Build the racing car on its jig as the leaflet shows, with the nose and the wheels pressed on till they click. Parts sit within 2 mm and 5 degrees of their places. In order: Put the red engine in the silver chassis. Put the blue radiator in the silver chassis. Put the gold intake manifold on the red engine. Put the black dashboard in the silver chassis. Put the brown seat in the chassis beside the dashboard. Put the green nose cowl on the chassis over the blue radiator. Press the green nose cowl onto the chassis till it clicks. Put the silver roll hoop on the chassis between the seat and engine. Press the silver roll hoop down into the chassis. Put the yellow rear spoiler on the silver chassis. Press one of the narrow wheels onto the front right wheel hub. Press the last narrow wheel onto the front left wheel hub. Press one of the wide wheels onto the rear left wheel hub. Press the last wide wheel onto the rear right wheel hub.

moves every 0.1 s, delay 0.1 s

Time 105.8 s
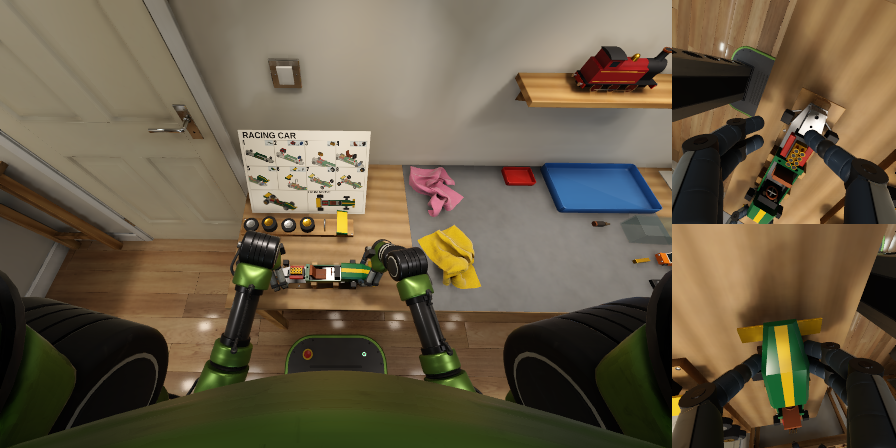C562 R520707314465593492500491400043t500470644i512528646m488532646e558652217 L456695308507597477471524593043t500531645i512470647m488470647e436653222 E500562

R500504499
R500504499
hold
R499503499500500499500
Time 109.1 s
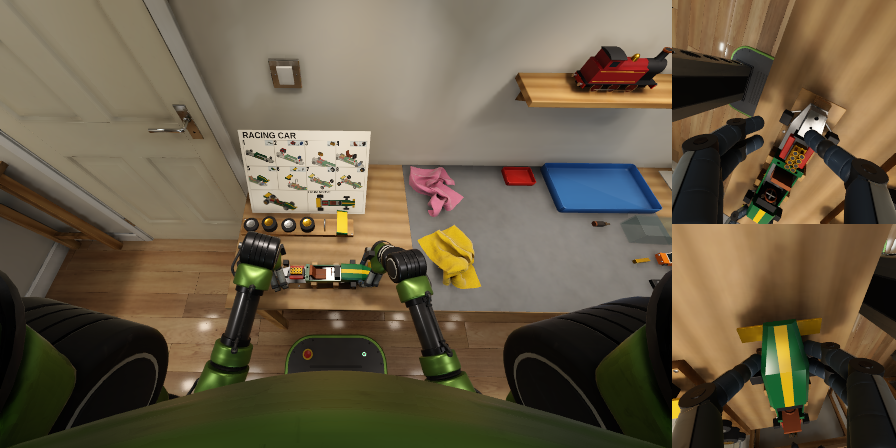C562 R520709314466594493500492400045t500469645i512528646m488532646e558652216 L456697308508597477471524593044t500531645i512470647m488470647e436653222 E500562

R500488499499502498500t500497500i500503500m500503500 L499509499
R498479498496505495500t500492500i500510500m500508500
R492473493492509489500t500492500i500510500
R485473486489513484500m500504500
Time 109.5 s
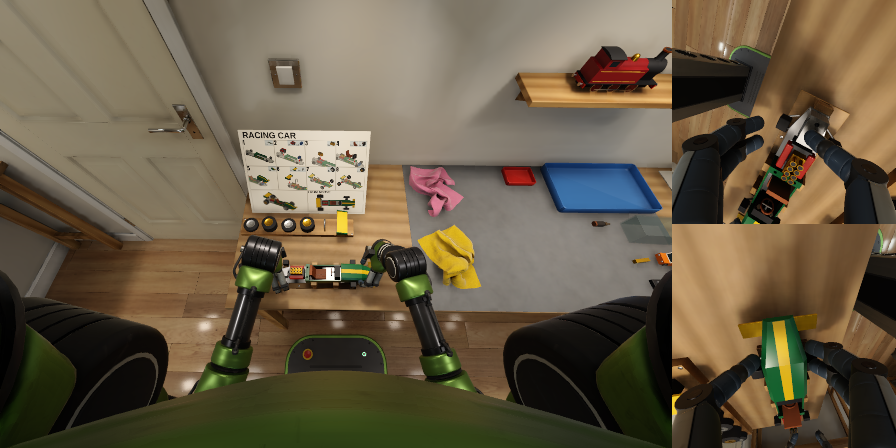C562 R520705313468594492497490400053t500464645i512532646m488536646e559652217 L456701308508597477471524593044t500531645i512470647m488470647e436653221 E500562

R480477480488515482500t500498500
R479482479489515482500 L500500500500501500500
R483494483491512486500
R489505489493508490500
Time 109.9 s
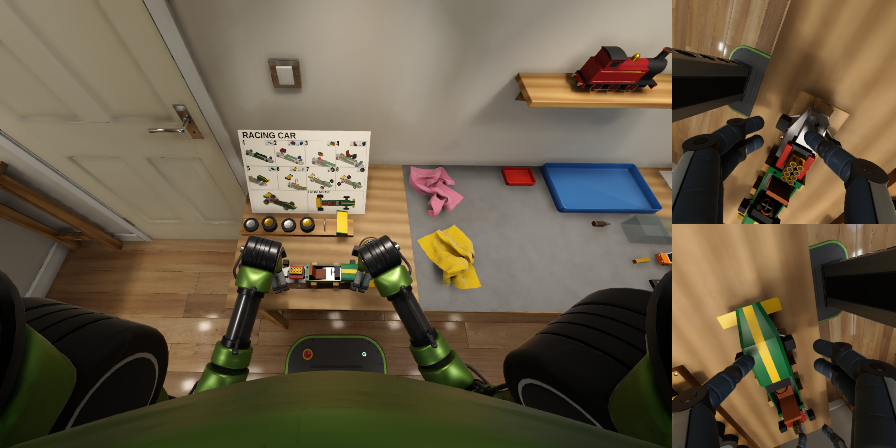C562 R515697308485597483478480405064t500459645i512540646m488540646e561654227 L456701308507597477471524593044t500531645i512470647m488470647e436653221 E500562

R495511494 L500502499
R498510497498502498500 L501505499
R500508498 L501506499
R500507498 L501504499
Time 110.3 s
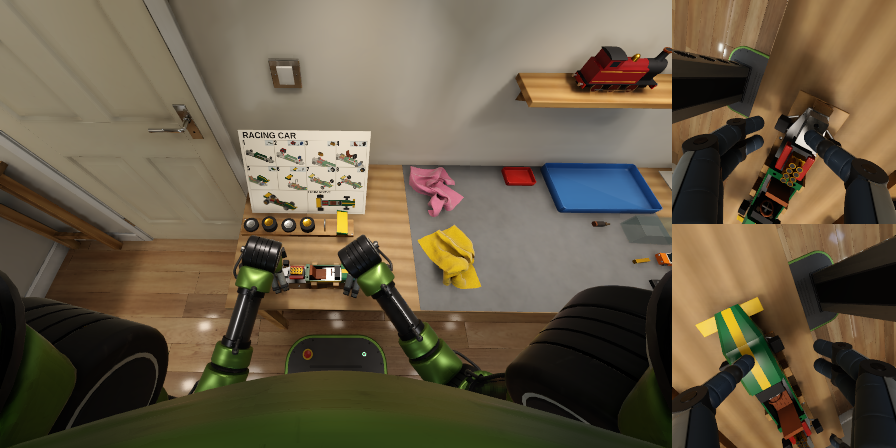C562 R512699305492597477469476408064t500459645i512540646m488540646e560655232 L456702308507597477472524593044t500531645i512470647m488470647e436653221 E500562

R500508498 L500504499
R500510498t500499501 L500505498
R500513497 L500507498
R500515496 L500508498t500502501
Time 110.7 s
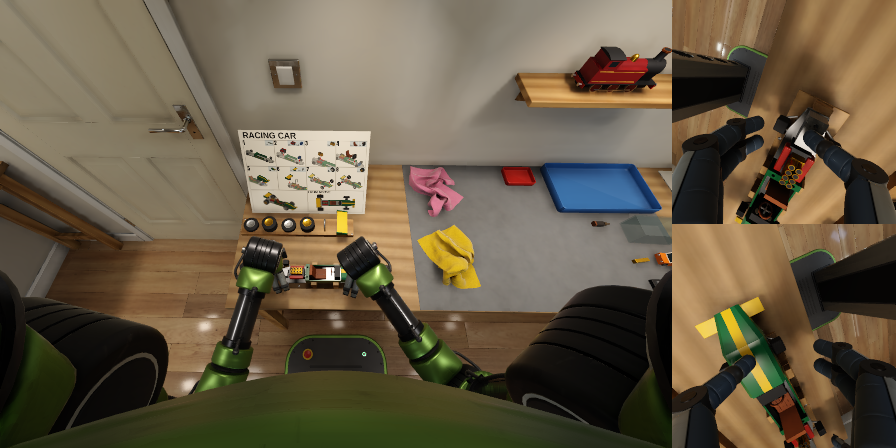C562 R512700305492598479468478408063t500461644i512540646m488540646e560655232 L456703308507597478472523593042t500530645i512470647m488470647e436653221 E500562

R500516496t500497502 L501509497
R499517496t500496502 L501509497t500504502
R499517495
R499516495t500494503
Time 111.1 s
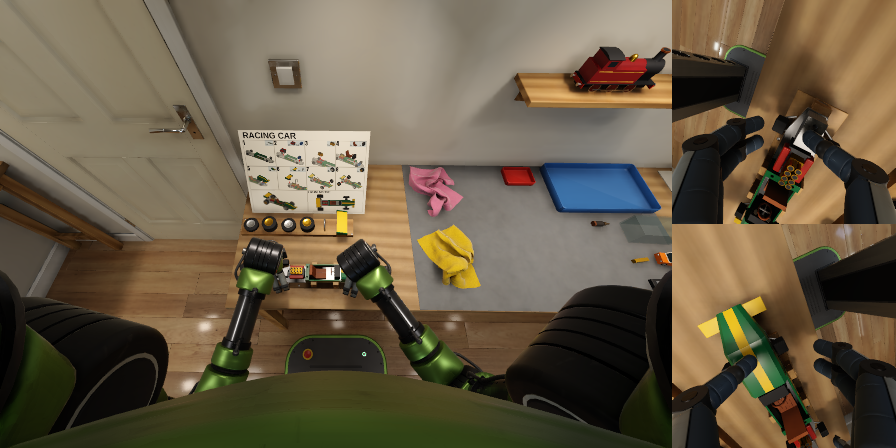C562 R512701306492598482467481407061t500462644i512540646m488540646e561655232 L456703309507598479471522593041t500529644i512470647m488470647e436653221 E500562

R499512496t500493503 L501507497t500505503
R500507496t500493503 L500504498
R500503497t500492503 L500502498t500506503
R500499498 L500500499
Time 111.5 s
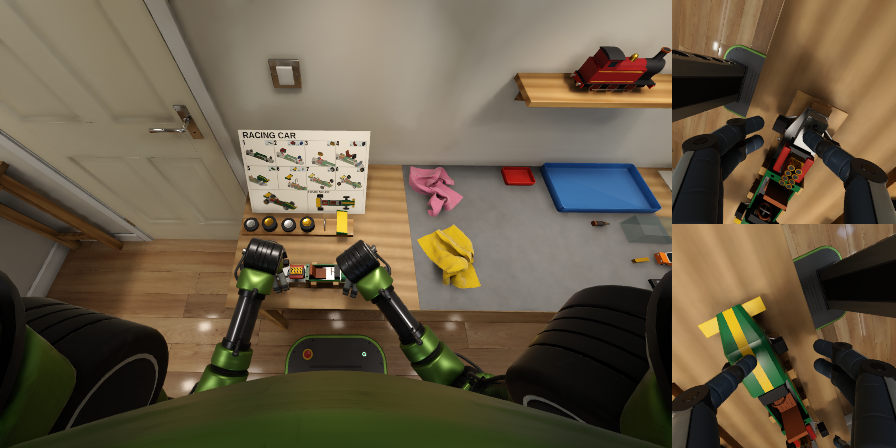C562 R512701306493598483467481407062t500461645i512540646m488540646e561655232 L456703309507598480471521593042t500529645i512470647m488470647e436653221 E500562

R500496499t500493502 L500498499t500506502
R500494500t500494501 L500495499t500506501
R501494500 L500494500
R500494500t500501499 L500494500t500502500
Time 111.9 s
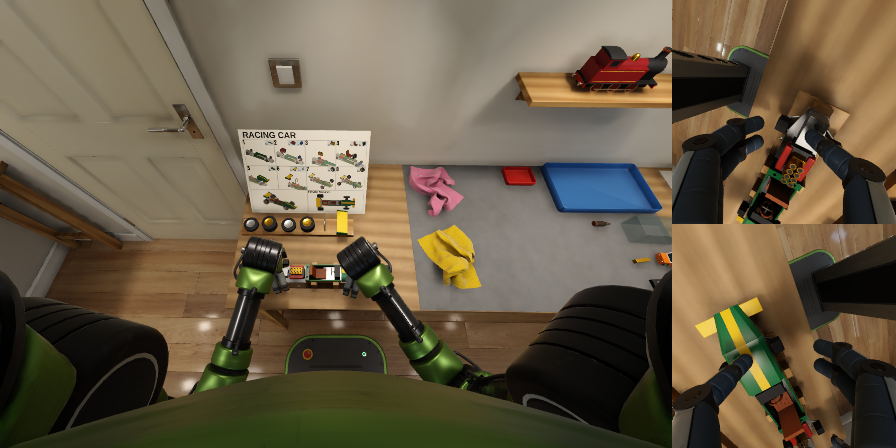C562 R512699305492597479468477408068t500455648i512540646m488540646e560655232 L456702308507597478472523593046t500533647i512470647m488470647e436653221 E500562

R500496499t500504498 Lt500497499
Rt500505498 Lt500496498
L500499499
Lt500498499
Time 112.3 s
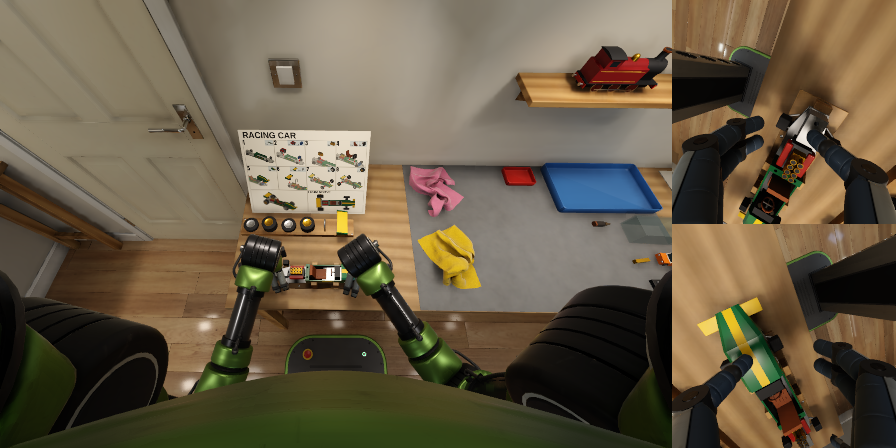C562 R512698305492597477468476408066t500457646i512540646m488540646e560655232 L456700308507597477472524593046t500533646i512470647m488470647e436653221 E500562

hold
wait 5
R501495499500504502500 L504493504501501501500
R502491499500509505500 L508487511501503501500
R503490499501517510500 L516487525503507502500
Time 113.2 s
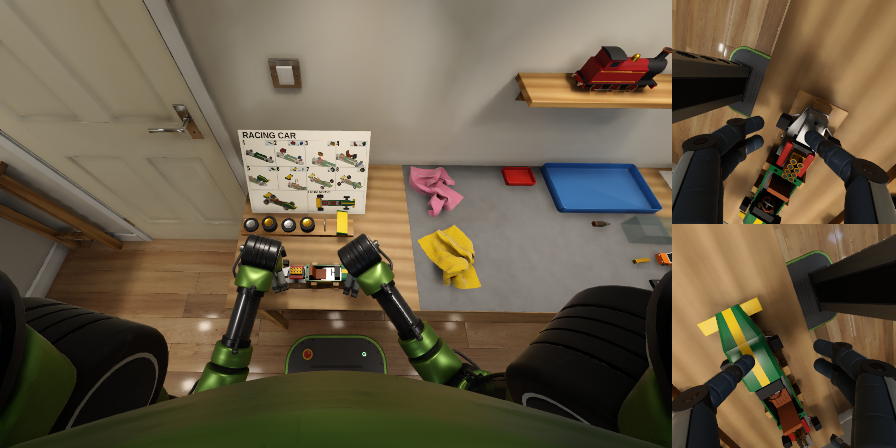C562 R512697305491597477468476409064t500459645i512540646m488540646e560655232 L456700308507597477472524593044t500531645i512470647m488470647e436653222 E500562

R503494499501524514500 L524492538504511503500
R504496499501531517500 L531496549505515505500
R505497499501534518500 L534498554505518506500
R506497498501535519500 L535499556506519506500
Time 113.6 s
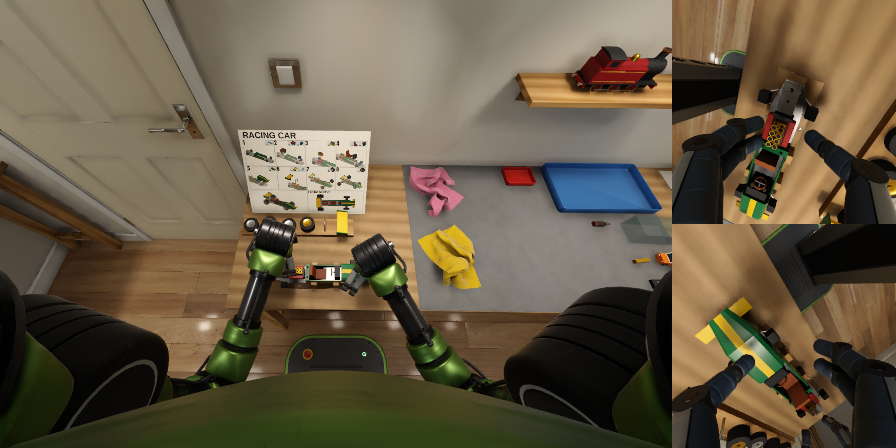C562 R512694305471594484448470420064t500459645i512540646m488540646e562654227 L464696320501598481483519597044t500531645i512470647m488470647e439655234 E500562

R505498498500536519500 L535500556507519506500
R505498498499536519500 L535500555507519505500
R504498498499537518500 L534500554507519505500
R504499498499537518500 L531501549506516504500
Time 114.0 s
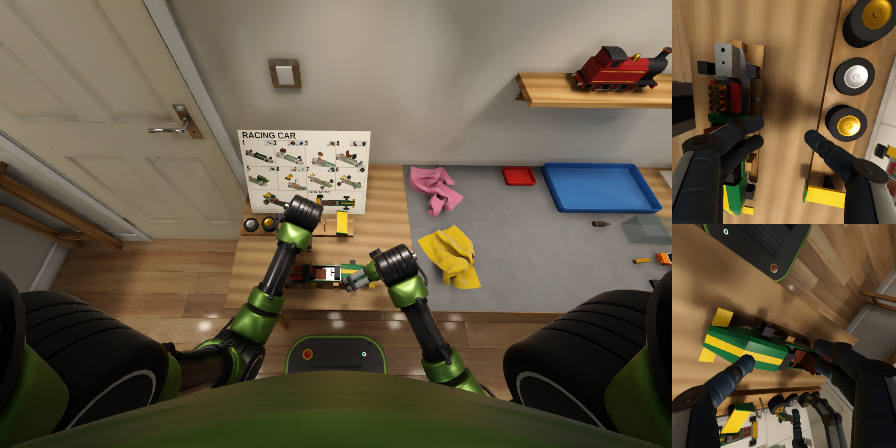C562 R513693305446584503427455448064t500459645i512540646m488540646e564651215 L476696341489599489505512599044t500531645i512470647m488470647e446655252 E500562

R504499497499537518500 L526502542505513504500
R504499497498538518500 L518506530504509502500
R503499497497538517500 L511509518503506501500
R502499498497538517500 L505508508
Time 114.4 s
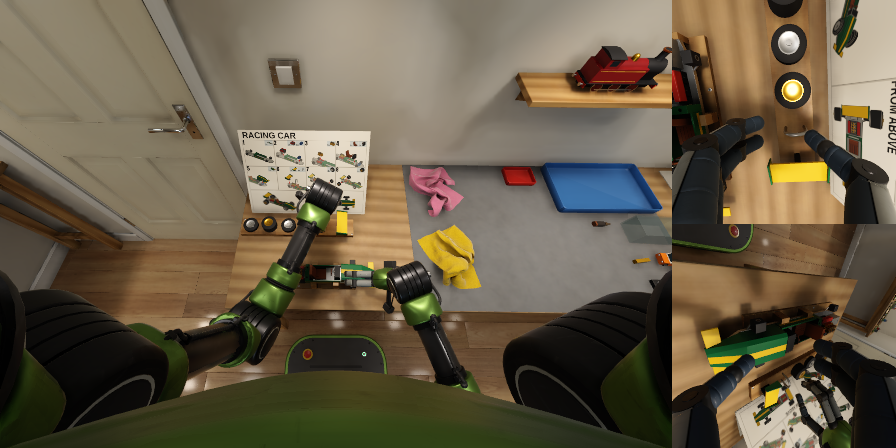C562 R514693305436571530423438485064t500459645i512540646m488540646e566647204 L486697357483598497522507597044t500531645i512470647m488470647e452653265 E500562

R502499498496538517500 L502505503
R502499498496539517500
R502499498495539517500
R502499499495539516500
